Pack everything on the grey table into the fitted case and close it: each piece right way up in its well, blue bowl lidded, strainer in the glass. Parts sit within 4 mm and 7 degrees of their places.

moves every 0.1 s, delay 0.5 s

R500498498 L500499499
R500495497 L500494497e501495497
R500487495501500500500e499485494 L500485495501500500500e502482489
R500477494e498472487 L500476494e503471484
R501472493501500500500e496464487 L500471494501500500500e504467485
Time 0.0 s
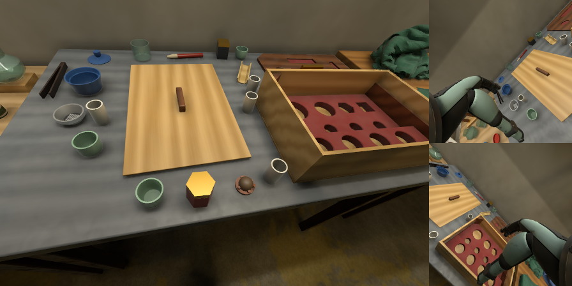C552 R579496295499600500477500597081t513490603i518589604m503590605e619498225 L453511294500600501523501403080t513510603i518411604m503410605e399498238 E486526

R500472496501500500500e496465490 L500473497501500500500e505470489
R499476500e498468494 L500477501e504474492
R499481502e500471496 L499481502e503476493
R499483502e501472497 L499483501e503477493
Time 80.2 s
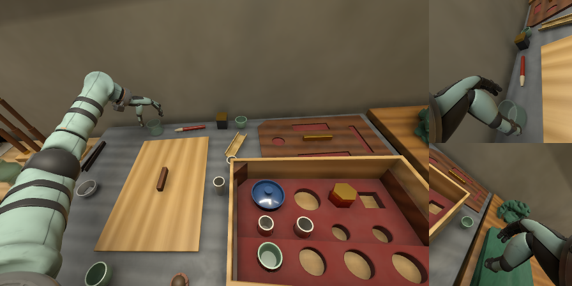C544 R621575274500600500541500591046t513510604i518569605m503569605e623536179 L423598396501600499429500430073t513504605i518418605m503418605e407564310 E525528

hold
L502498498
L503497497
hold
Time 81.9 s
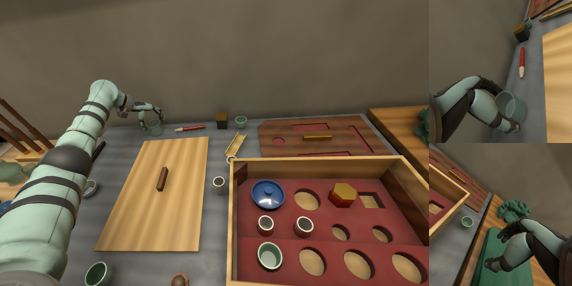C544 R620575274500600500541500591046t513510604i518569605m503569605e623536179 L422606397500600499429500430064t513498605i518423606m503421605e410567311 E525528

Lt499496500i500505500m500505500
Lt499500500i499500500m500501500
Lt500494500i500502500m500501500
Lt501488500i500505500m500502500
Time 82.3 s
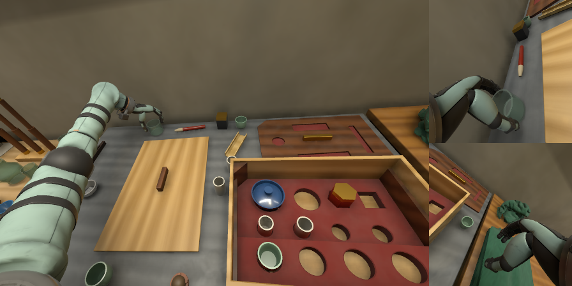C544 R621575274500600500541500591046t513510604i518569605m503569605e623536179 L422607397500600500429500430058t513496605i518426605m503425605e410567311 E525528

L500496498t501485499i500508500m500504500
L502489497t501487499
L506482494t501487499i499510500m500506499
L513479488501501500500
L522479482t500487499
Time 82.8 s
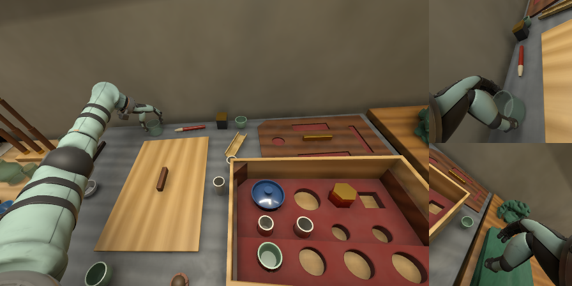C544 R620575274500600500541500591046t513510604i518569605m503569605e623536179 L422607397500600500429500430054t513494605i518428605m503427605e410567311 E525528

L530482476500501500500i500509499
L536485471499502499500
L541485468499502499500
L544484466499502499500
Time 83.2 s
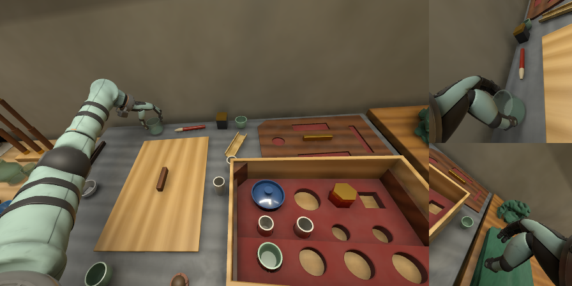C544 R620575274500600500541500591046t513510604i518569605m503569605e623536179 L424602396500600500429500430052t513492605i518428606m503427605e406567308 E525528

L545483465499502499500
L544483465499502499500
L545483465499502499500
L545484466500502499500
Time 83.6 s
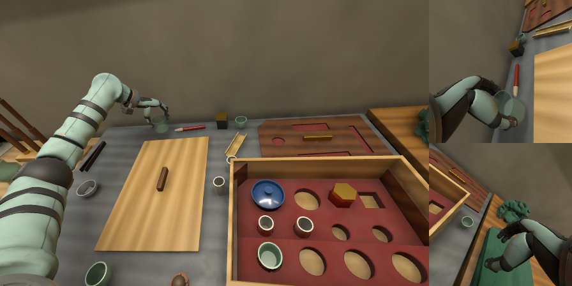C544 R621575274500600500541500591046t513510604i518569605m503569605e623536179 L438595386500600501428500431051t513492605i518429605m503428605e398568303 E525528

L545484466500502499500
L545483466499503500500e517498513
L544483466e521499515
L544483466500502499500
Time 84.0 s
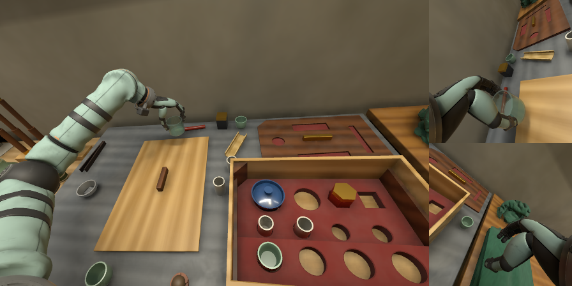C544 R621575274500600500541500591046t513510604i518569605m503569605e623536179 L458589371500600500426500433051t513492605i518429605m503428605e396565302 E525528

L545483465500502499500
L544483466499502499500
L544485466499503499500
L545487466
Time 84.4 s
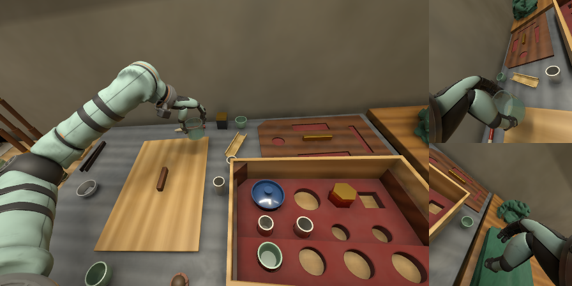C544 R621575274500600500541500591046t513510604i518569605m503569605e623536179 L478582356499600500424500435051t513492605i518429605m503428605e401563307 E525528

L545491465500502500500e543497515
L545495465500502500500e546499513
L545497465500502499500e547498510
L545498465500502499500e548497506
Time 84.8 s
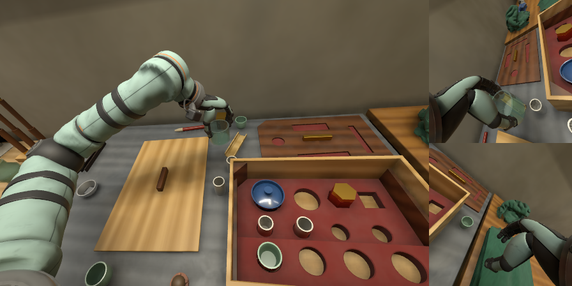C544 R621575274500600500541500591046t513510604i518569605m503569605e623536179 L498576341500600500422500437051t513492605i518429605m503428605e414559314 E525528

L543500466500502499500e548498502
L541505467500502499500
L534517473500502499500
L525528480
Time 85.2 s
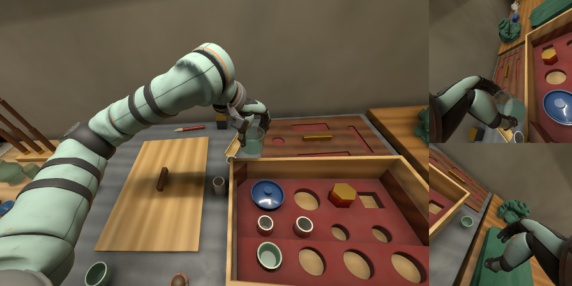C544 R620575274500600500541500591046t513510604i518569605m503569605e623536179 L518573326500600500420500440051t513492605i518429605m503428605e434556320 E525528

L515537487
L507541493
L502534497500501500500
L499523499
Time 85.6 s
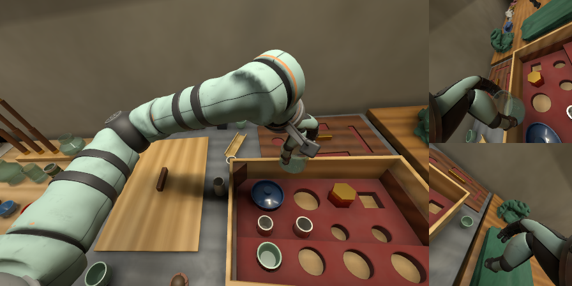C544 R620575274500600500541500591046t513510604i518569605m503569605e623536179 L538576311500600500419500442051t513492605i518429605m503428605e453557320 E525528

L499511499
hold
hold
hold
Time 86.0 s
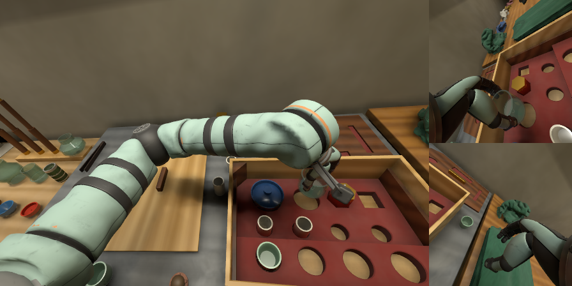C544 R620575274500600500541500591046t513510604i518569605m503569605e623536179 L544592307500600500418500443051t513492605i518429605m503428605e457568318 E525528

hold
L498499500
L497499500
L497498500
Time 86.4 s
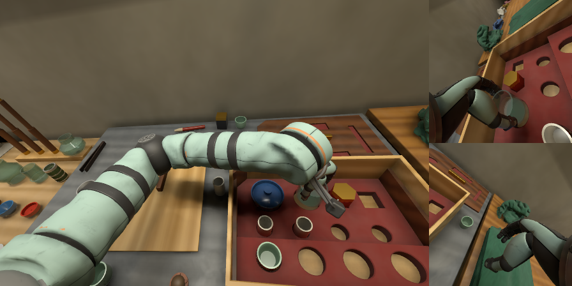C544 R620575274500600500541500591046t513510604i518569605m503569605e623536179 L545597306500600500418500443051t513492605i518429605m503428605e457570317 E525528

L498498500
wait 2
L499501500e500508498
L500504500499500499500e500510497
L500506500
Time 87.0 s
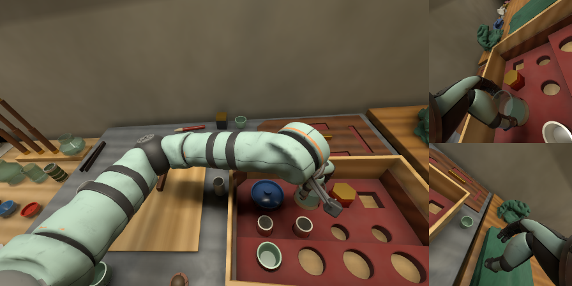C544 R620575274500600500541500591046t513510604i518569605m503569605e623536179 L544597307500600500418500443051t513492605i518429605m503428605e456570317 E525528

L499506499
L498507499
L499508499
L499509499
L499508499
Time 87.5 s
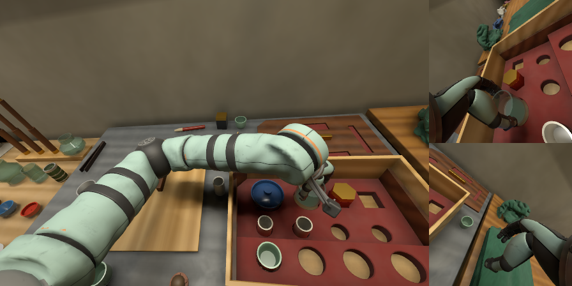C544 R620575274500600500541500591046t513510604i518569605m503569605e623536179 L544599307501600499418500443051t513492605i518429605m503428605e456573316 E525528

L499504499
hold
hold
hold
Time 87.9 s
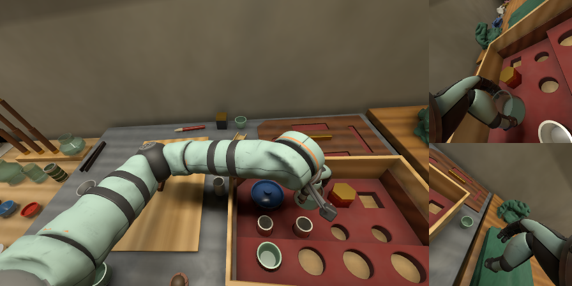C544 R620575274500600500541500591046t513510604i518569605m503569605e623536179 L545603307501600499418500443051t513492605i518429605m503428605e455576316 E525528

Lt501493500i500505500m500503500
Lt500499500i500500501m500501500
Lt500501500i500499500m500499500
Lt500501500i500499500m500498500
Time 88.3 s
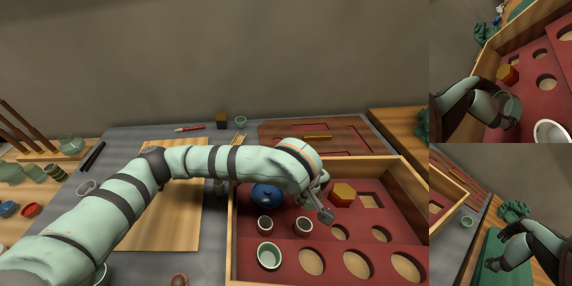C544 R620575274500600500541500591046t513510604i518569605m503569605e623536179 L545605307501600499418500443052t513493605i518429605m503428605e455577315 E525528

Lt500502500i500498500m500498500
Lt500503500i500497500m500497500
Lt500504500i500496500m500497500
hold
L499492500t500504500i500497500m500497500
L499480500
L497469500
L495462500
L489463501t500503500i500496500m500496500
L478473502
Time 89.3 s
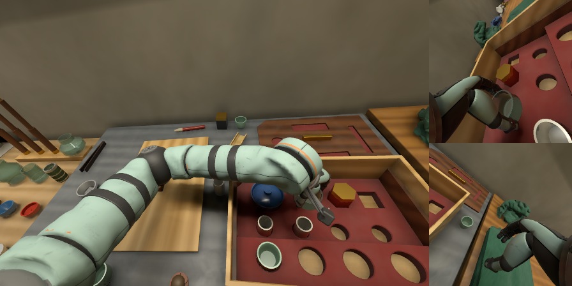C544 R620575274500600500541500591046t513510604i518569605m503569605e623536179 L545605307501600499418500443063t513498605i518423606m503423605e455576315 E525528

L464483504
L450488506
L443491507e445496499
L441492507e441496493
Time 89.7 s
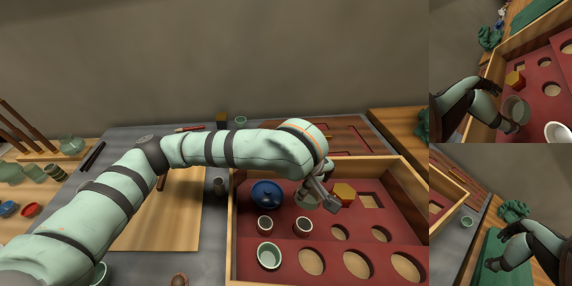C544 R620575274500600500541500591046t513510604i518569605m503569605e623536179 L542590307501600500418500443069t513501605i518420606m503420605e454566318 E525528

L441493507e438494487
L441494507e436492479
L441498507e435490471
L442500507e436486464
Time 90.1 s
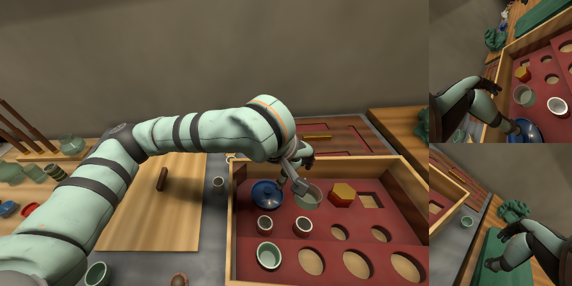C544 R620575274500600500541500591046t513510604i518569605m503569605e623536179 L526584309501600500418501443074t513504605i518417606m503417605e435562319 E525528

L447502506e444483460
L456504506500499501500
L465505505
L471505503
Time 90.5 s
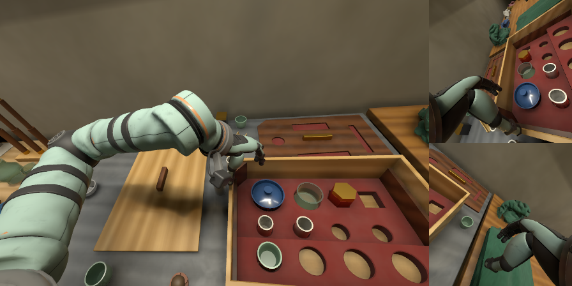C544 R621575275500600500541500591046t513510604i518569605m503569605e623536179 L497582313501600500418501443074t513504605i518417606m503417605e406558310 E525528

L476504502
L479503502e487500481
L476504502
L468505503
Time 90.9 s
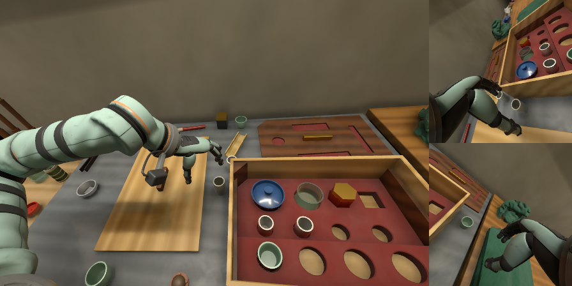C544 R621575275500600500541500591046t513510604i518569605m503569605e623536179 L479584315501600500418501443074t513504605i518417606m503417605e385549293 E525528

L458507504
L449510505
L444511505
L442511506
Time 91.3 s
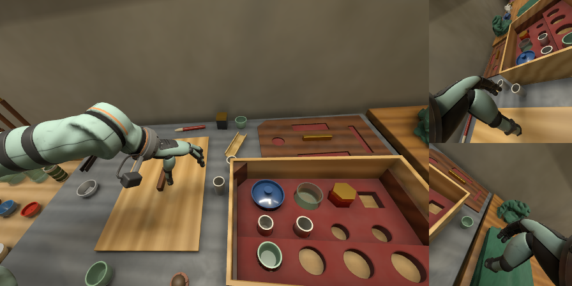C544 R620575274500600500541500591046t513510604i518569605m503569605e623536180 L469586317501600500418500443074t513504605i518417606m503417605e377549282 E525528

L442511507
L443511507e499520472
L443512506
L443512506
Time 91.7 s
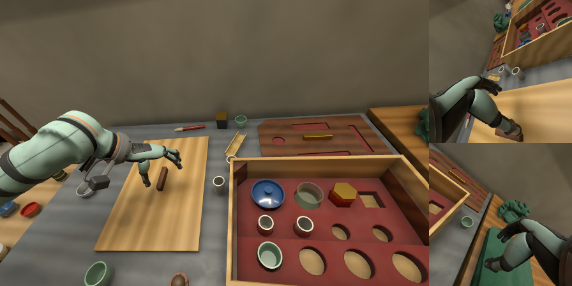C544 R621574274500600500541500591046t513510604i518569605m503569605e623536179 L450590319501600500418501442074t513504605i518417606m503417605e371569265 E525528

L443511507
L443512507500500501500e502507494
L445512506e503507498
L449511506
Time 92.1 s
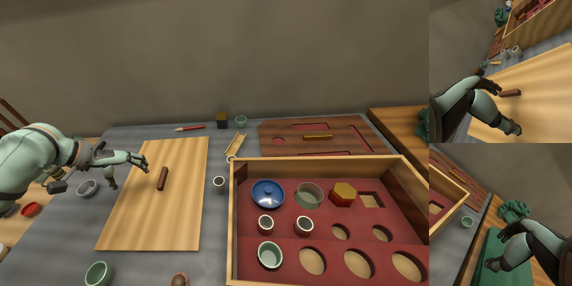C544 R621575275500600500541500591046t513510604i518569605m503569605e623536180 L421596323501600500418501442074t513504605i518417606m503417605e370579251 E525528

L458509505
L471507503
L484505502
L494501501
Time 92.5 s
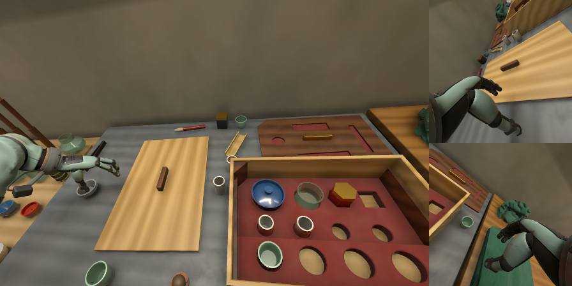C544 R621575275500600500541500591046t513510604i518569605m503569605e623537180 L395601326501600500418501442074t513504605i518417606m503417605e370582246 E525528

hold
hold
L501499499
hold
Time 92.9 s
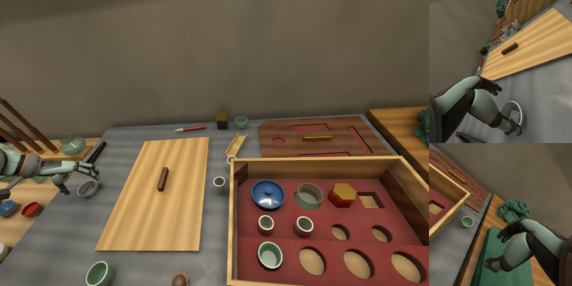C544 R621575275500600500541500591046t513510604i518569605m503569605e624537180 L382605328501600499418500442074t513504605i518417606m503417605e370581248 E525528

L501499499501500500500
L502499499
hold
hold
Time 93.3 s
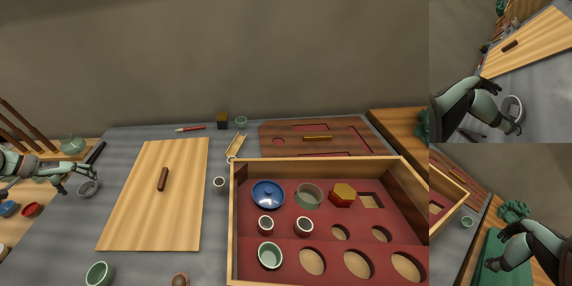C544 R621575275500600500541500591046t513510604i518569605m503569605e624537180 L381605328500600499418500442074t513504605i518417606m503417605e370581248 E525528

hold
L499507502t500496500i499504500m501504500
L499515503
L500516502t499500500i500499500m500501500
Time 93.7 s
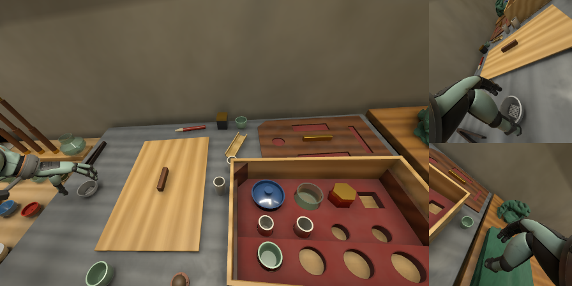C544 R621575275500600500541500591046t513510604i518569605m503569605e624537180 L382605328500600500418500442074t513504605i518417606m503417605e371582248 E525528

L500513500500500500500t500496500i500502500m500502500
L500507499t500497500m500505500
hold
Lt500498500i500503500m500505500
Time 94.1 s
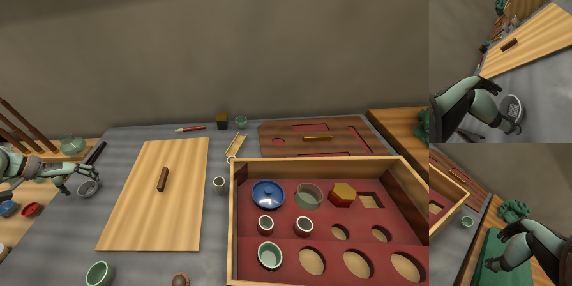C544 R621575275500600500541500591046t513510604i518569605m503569605e624537180 L381610329500600500418500442067t513500605i517421606m504420605e372584249 E525528

Lt500498500m500505500
Lt500498500i500503500m500505500
Lt500498500m500501500
Lt500502500i500503500m500499500
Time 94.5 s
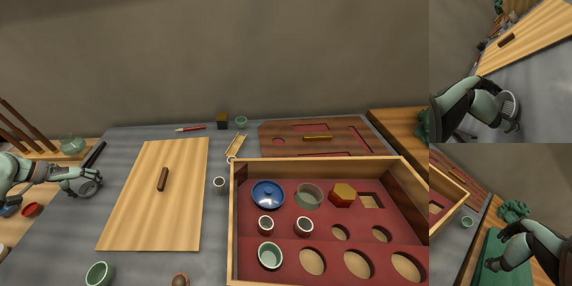C544 R621575275500600500541500591046t513510604i518569605m503569605e624537180 L381613329500600500418500442061t513498605i518423606m504424605e373586249 E525528

hold
Li500503500
Lt500502500i500503500
hold
Lt500502500i500503500
Lt500502500i500503500
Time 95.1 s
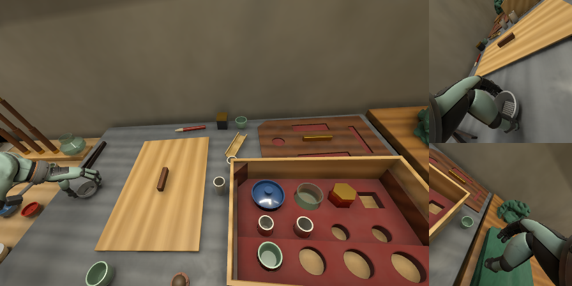C544 R621575275500600500541500591046t513510604i518569605m503569605e624537180 L381613329500600500418500442058t513498605i517427606m504427605e373586249 E525528

Li500504500
Lt500502500i500504500
Li500505500
Lt500497500i500501499m500501499
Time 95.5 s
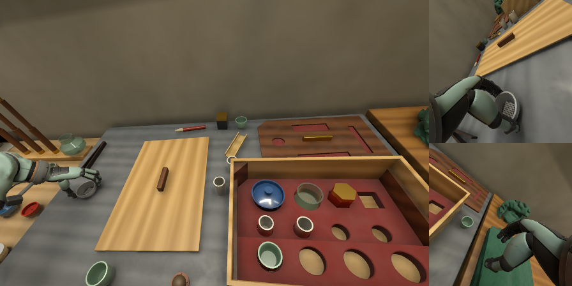C544 R621575275500600500541500591046t513510604i518569605m503569605e624537180 L381613329500600500418500442059t513500605i517430606m504427605e373586249 E525528

Lt500490501i500504499m500503499
Lt501485501i500507499m500505500
L500497499i500508499m500504500
L502490498500501500500i500510499m500504500
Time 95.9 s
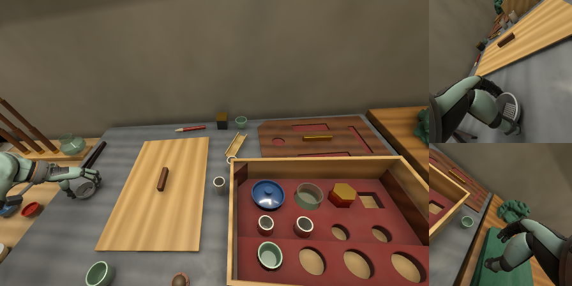C544 R621575275500600500541500591046t513510604i518569605m503569605e624537180 L381613329500600500418500442060t512503605i517434606m504427605e373586249 E525528

L507482498500502500500t501488500i500512498e497493503
L519479497500505500500e497493503
L532479495500508500500e497492504
L544481493500511499500
